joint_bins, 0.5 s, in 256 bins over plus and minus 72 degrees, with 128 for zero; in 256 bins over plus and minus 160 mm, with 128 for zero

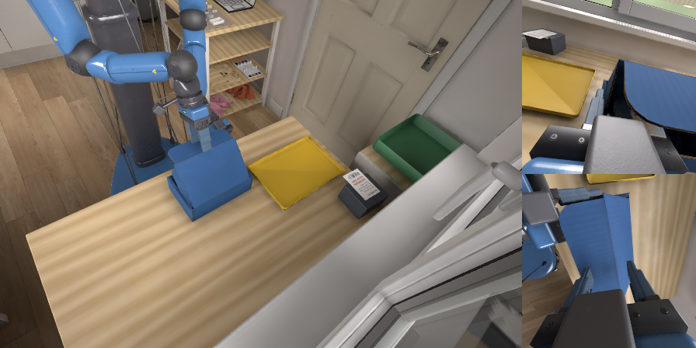R joints -33 7 104 -11 -94 -59, 485 -3 196, 34 0 -94, 94 0 34, 60. L joints -29 -11 77 -105 -30 117, 510 104 105, 97 2 -23, 3 -100 3, 20. Torso joints 777. Base. Camera 1000 -291 834, -40 46 -79, 61 78 14

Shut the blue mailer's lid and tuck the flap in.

129 128 128 128 128 128 163 131 108 162 178 134 59 55 128 128 128 128
